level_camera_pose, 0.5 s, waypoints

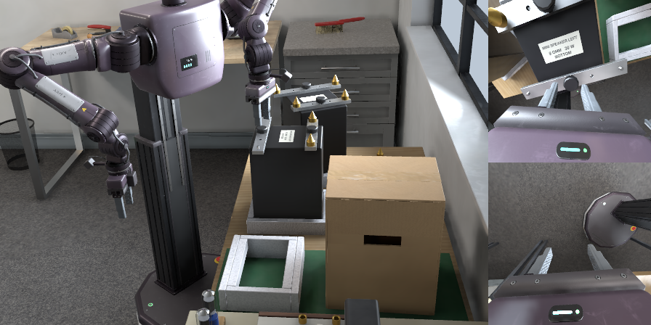R -411 901 1531, 1 100 0, 9 0 100, 70. L 9 731 1738, 0 100 0, -49 1 -87, 46. Base. Camera 1790, -3 45 89, 100 7 0
R397725633501600500509500600070 L502683684500600500451501413046 B500500500

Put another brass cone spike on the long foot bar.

L514666692500600500507500400058
